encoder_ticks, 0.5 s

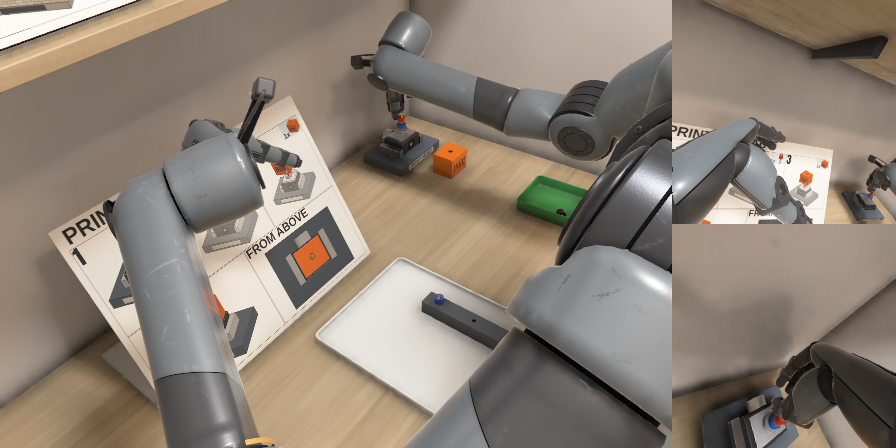R joints 35 14 1 62 -17 -76 58, 688 -388 99, 0 0 -100, 60 -80 0, 14, tips 18 35 123, 25 65 125, 6 66 125, -13 40 66. L joints 12 51 -9 114 -112 44 -126, 558 106 308, 16 -81 -56, -99 -16 -5, 96, tips 17 13 122, 29 -106 123, 6 -107 125, -18 -107 121. Torso joints 721. Base. Camera 56 504 684, 53 -57 -63, -77 -63 -7
2442,2206,2057,2758,1855,1185,2710,14,18,35,123,25,65,125,6,66,125,-13,40,66,2190,2633,1950,3340,776,2552,610,96,17,13,122,29,-106,123,6,-107,125,-18,-107,121,721,0,0,2048

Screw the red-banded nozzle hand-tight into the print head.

2441,2214,2062,2754,1863,1195,2697,21,16,28,124,25,65,125,6,65,125,-13,40,66,2189,2633,1950,3341,775,2552,611,96,17,13,122,29,-106,124,6,-107,125,-18,-107,121,721,0,0,2048
